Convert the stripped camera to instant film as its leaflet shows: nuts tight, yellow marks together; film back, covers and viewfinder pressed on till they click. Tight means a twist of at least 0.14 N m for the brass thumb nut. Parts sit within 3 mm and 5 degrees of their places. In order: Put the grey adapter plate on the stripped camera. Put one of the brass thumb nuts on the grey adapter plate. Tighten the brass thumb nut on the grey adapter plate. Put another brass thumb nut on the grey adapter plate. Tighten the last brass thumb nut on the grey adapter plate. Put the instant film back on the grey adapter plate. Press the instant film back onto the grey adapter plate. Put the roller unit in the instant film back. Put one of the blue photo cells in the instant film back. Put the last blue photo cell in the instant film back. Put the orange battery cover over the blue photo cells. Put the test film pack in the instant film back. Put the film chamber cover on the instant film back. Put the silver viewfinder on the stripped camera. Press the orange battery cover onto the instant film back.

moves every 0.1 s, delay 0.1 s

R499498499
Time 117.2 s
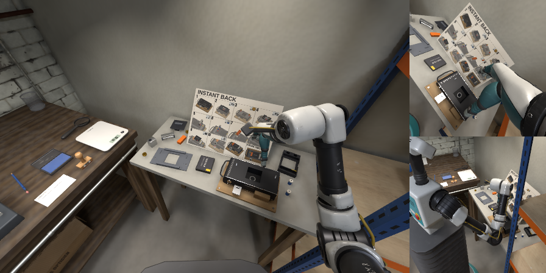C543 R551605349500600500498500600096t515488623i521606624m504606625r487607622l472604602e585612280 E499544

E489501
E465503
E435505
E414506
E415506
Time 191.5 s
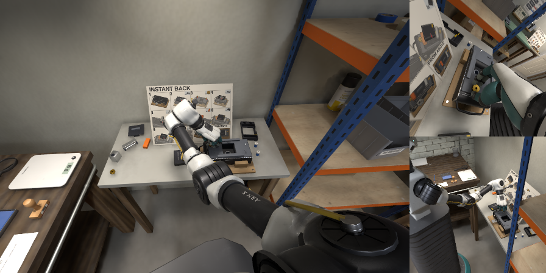C545 R513646386500600501598500482013t515532624i524560625m507560625r490542556l478542551e510600313 E474546

hold
hold
R500498499499501500500t502508498i499496499m500496499
Rt499500500i500500499m501500500
R500498499500499500500t499498500i500502500m501502500
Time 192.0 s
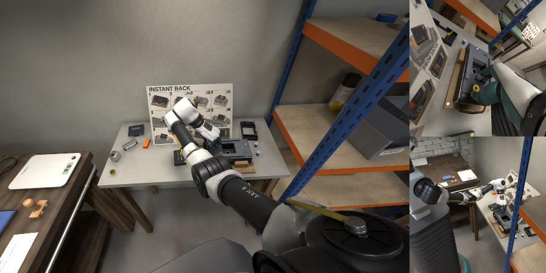C545 R513646386500600500597500476014t516532624i524561625m506560625r490542556l478542551e510598315 E474546

R499498499500494500500t499496500i500504500m500504500
R499498499500476500500t500496500i500504500m500505500
R499499498500458500500
R499499497500447500500
R500498497501445500500i500502500m500502500r500500503l500499504
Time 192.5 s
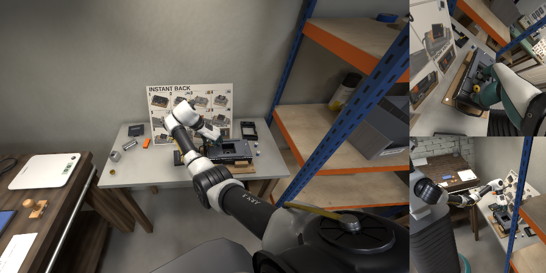C545 R513646386500600499600500508024t515527624i524565625m506566625r490542556l478542551e512606308 E474546

R500498498501444500500r500499504l500499503
R500499498501444500500r500498507l501498506
R500499499501443499500r500499504l501499503
R500499499500443499500r500501504l500500503
R500498499500443500500r500500502l500500502
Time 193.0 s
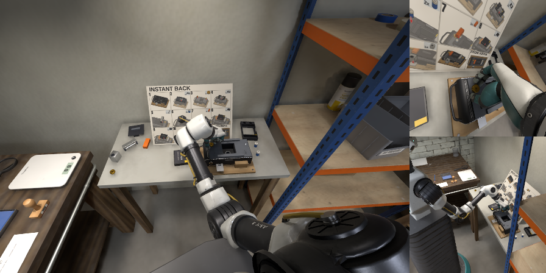C545 R513646386500600500547500588026t515527624i524567625m506568625r490541562l479540556e522622291 E474546

R500498499500445501500r500500502
R499499498500444501500
R499499498500443501500r500499501l501500501
R499498499500444501500r500499501
R500498499499444501500
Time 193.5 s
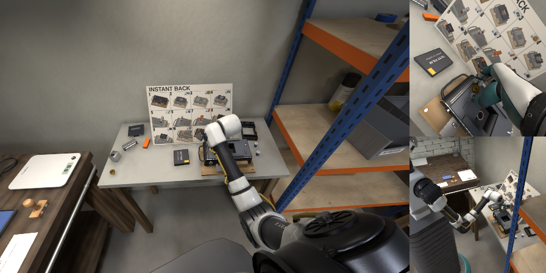C545 R512646386501600500450500587026t515527624i524567625m506568625r490541565l478539558e546624294 E474546

R500498499499444500500r500500501
R500498500499443500500
R500498500499444501500
R500497499499444501500
R499497499499449500500
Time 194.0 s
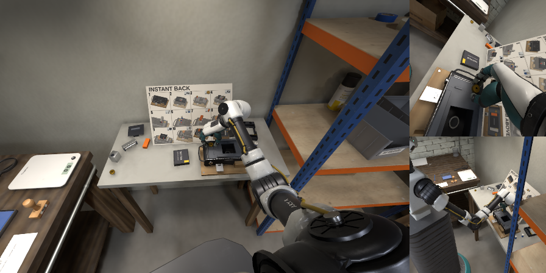C545 R512646386501600501400501504026t515526624i524567625m506568625r490540566l479540559e551611311 E474546

R499497499499455500500
R499497498499462500500
R499497497499477500500
hold
hold
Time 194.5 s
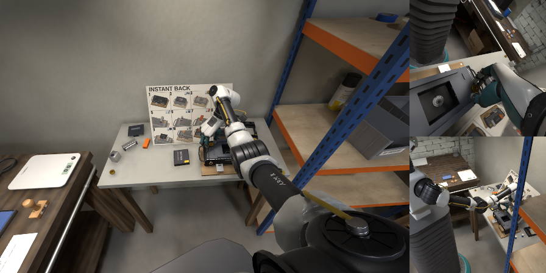C545 R512646386500600500423500437026t515526624i524567625m506568625r490540566l479540559e536594326 E474546

hold
hold
Rt500501500m500499500
R499498499500501500500t500505500i500496500m500495500
hold
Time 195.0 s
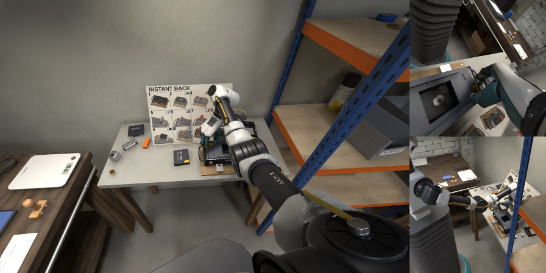C545 R513646386500600500423500436026t515527624i524567625m506567625r490540566l479540559e535594326 E474546

R500498498500502500500t500505500i500496500m500495500
R500498498501502500500t500499500i500495500m500495500
R500498498501502500500t500499500m500495500
R500498498500502500500t500501500i499500500m500499500
R500498498500503500500t501509498i499499499m500498498r500500499
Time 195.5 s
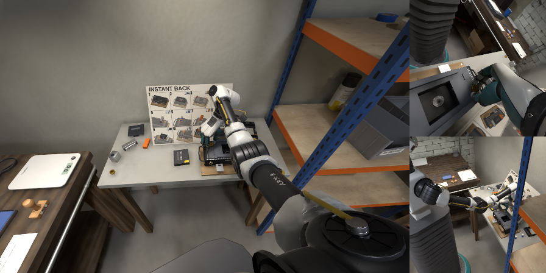C545 R512646386500600500421500438018t515529625i524562626m506561626r490540566l479540559e536595326 E474546

R501498499500505500500t502516495i499496498m500496497r500500497l500500498
R501498499500518500500t502519494i499492498m500492497
R500498498500533500500t502512497i499495499m500494498r500500497l501500497
R500498497500543500500i499493498r500500497
R500498497500551500500t503512496m499493497r500500497l501500498
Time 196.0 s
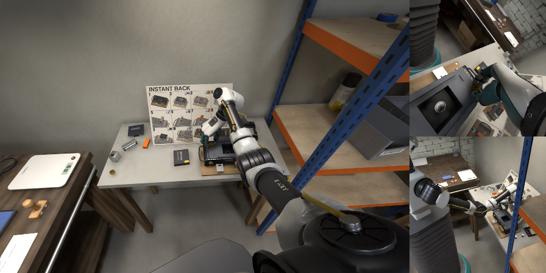C545 R513646386500600500408500461014t514533624i524562625m507561625r490540563l479540557e543602320 E474546

R499498497500555500500t504515495i499492497r500500497l500500498
R499498497501556500500t504516495m499492496r500500497l500500498
R498498497501555500500l500500498
R498498497501556501500m500493497r500501497l500501498
R498498498501557501500
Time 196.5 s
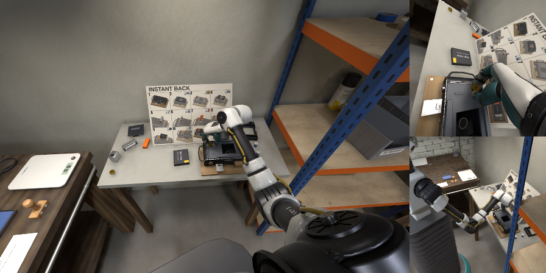C545 R513646386501600500414501552013t514533624i524562625m505560625r490540559l479540554e554618301 E474546

R498498498500556500500
R498498499500556499500i498491497r499501499l500501499
R498498499500556499500
R498498499501556499500
R498498499500556499500t504515495r500501499
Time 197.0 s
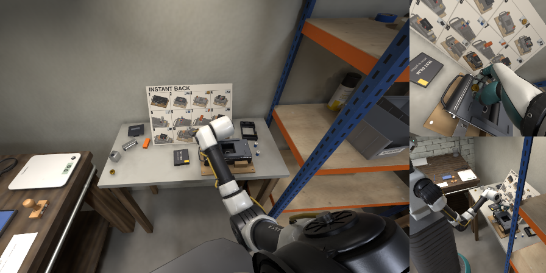C545 R513646386499600499498501600013t514533624i524562625m506560625r490541557l478541552e534625290 E474546

R498498499500556499500
R498498500500556499500
R498497500500556499500
R498497500500556499500
R499497500500557499500
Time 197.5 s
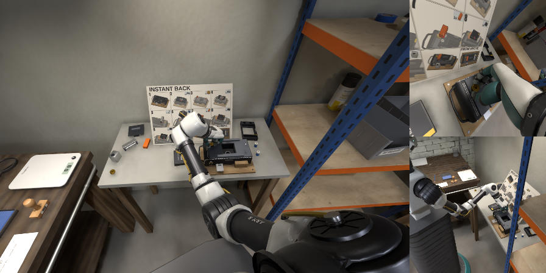C545 R513646386499600500583501556013t514533624i524562625m506559624r490542556l478542551e516617297 E474546

R499497501500556499500
R500497500500546499500
R500496500500525500500
R500497499499508500500
R500497499
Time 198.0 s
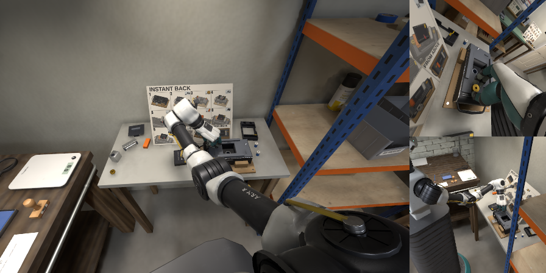C545 R513646386500600500597500477013t513533624i524561625m506559625r490542556l478542551e510599314 E474546

R500497499500500500500t506516495r500501500l500500499
Rt503509498i499495499m500497499
R500497500500501500500t500501500i500499500m500499500r500499500l500500501
R500497500t499498500i500502500m500502500r500499500l500500501
R500497500500499500500t500496500i500504500m500504500
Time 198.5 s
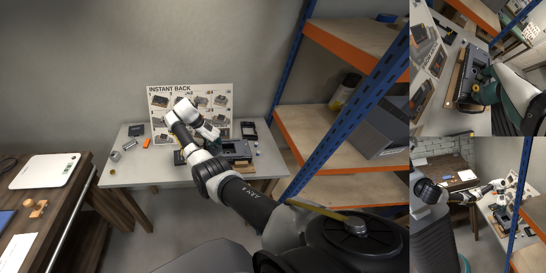C545 R513646386500600500597500476014t514532624i524562625m506560625r490543556l478542551e510599315 E474546

R500498499500488500500t500496500i500505500m500505500
R499498499500468500500i500502500m500503500
R498499498500452500500m500503500r500500501
R499499497501445499500t501499500i499500500m500502500r500500503l501498503
R500498497501444499500i500501500m500502500r500499503l500499503
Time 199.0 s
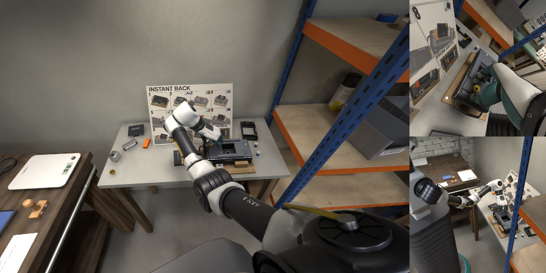C545 R513646386499600499599501515024t513527624i524566625m506565625r490542556l478541552e512608306 E474546

R500498498501443500500r500499507l501498506
R500498499500442500500t501499500m501501500
R500499499500443500500i500501500l501499504
R500499499501443500500r500500502
R500499499501443500500r500500502l500500501
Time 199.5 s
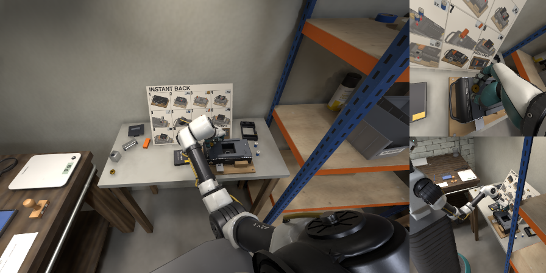C545 R513646386500600499539501592026t514526624i524567625m506567625r490541564l479539558e524623291 E474546

R499498498500444500500l500500501
R499498499500445501500
R499498499499445501500
R499499499499445501500
R499498499499444501500
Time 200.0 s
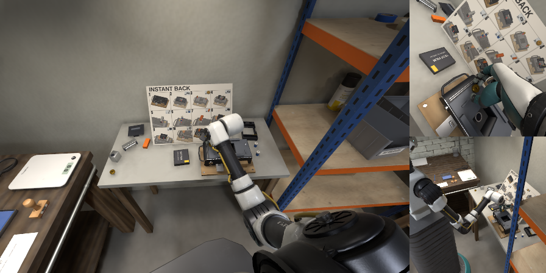C545 R513646386501600500443501582027t515526624i524568625m507567625r490541566l479539560e548623295 E474546

R500498499499444501500
R500498500499444501500
R500498500499445501500
R500497500499447501500
R499497499499453500500
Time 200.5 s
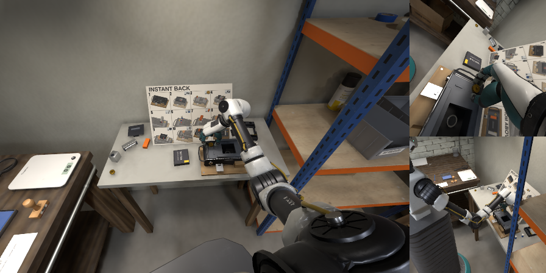C545 R513646386501600501400501496027t515526624i524568625m507567625r490541566l479539560e550610313 E474546

R499497498499458500500
R499497497499464500500
R500497497500479500500
hold
hold
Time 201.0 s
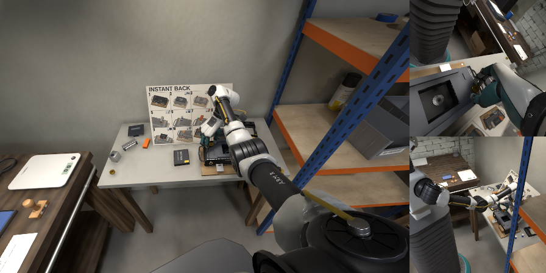C545 R513646386500600500425500434027t515526624i524568625m507567625r490541566l479539560e536593326 E474546

hold
hold
hold
R498497498
hold
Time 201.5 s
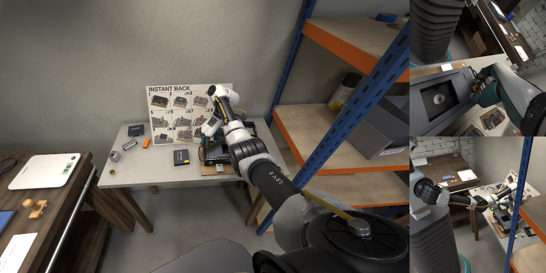C545 R513646386500600500425500434027t515526624i524568625m507567625r490541566l479539560e535593327 E474546

hold
hold
R500499498500501500500t500505500i500496500m500496500
hold
R500498499500502500500t500505500i500496500m500496500
R500498499500502500500t500504500i500496500m500495500
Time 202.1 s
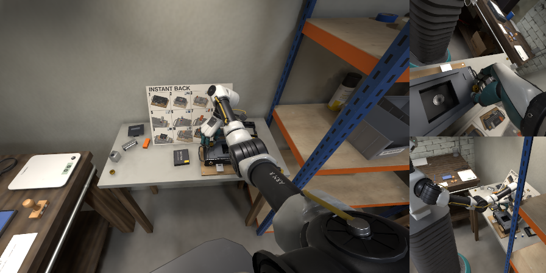C545 R513646386500600500424500435020t515529624i524564625m507564625r490541566l479539560e535594326 E474546

R500498498500502500500t500499500i500496500
R500498497500502500500i500496500m500498500
R500498498500502500500t500504499i499499500
R500499499500505500500t501512497i499498499m499497498r500500498l500500498
R501499499500518499500t502517495i499494498m499493497r500500497l501500497
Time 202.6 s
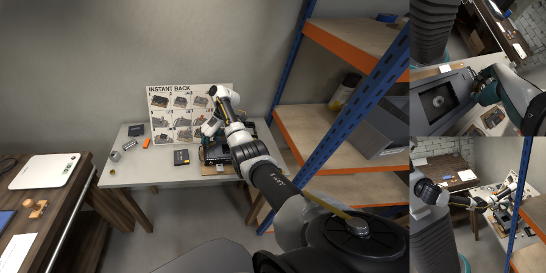C545 R513646386500600500422500438017t515530624i524561625m507561625r490541566l479539560e536595326 E474546

R500498498500532500500t501515496
R500498497500542500500t501511497r500500497l501501497
R500498498501549500500t501513496i498493497r500500497
R499498498501554500500t502514495i498492497m500492496l501500498
R499498498500556501500t502515495r500500497l500500498
